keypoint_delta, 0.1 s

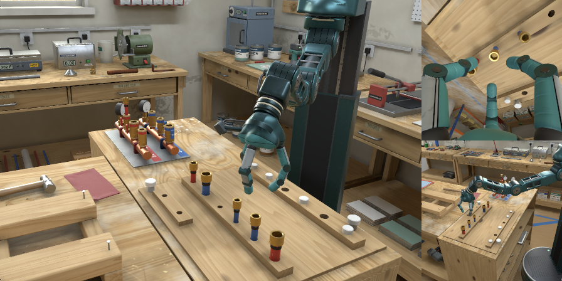R 115 420 806, -4 99 -10, 58 11 81, 53, tips 0 -34 152, 30 18 152, -30 17 152. Base. Camera 594, 1 37 93, 100 -3 0

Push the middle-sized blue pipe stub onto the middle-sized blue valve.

R501517500498500496504501503t500501500i500500500m499501500 B500500500
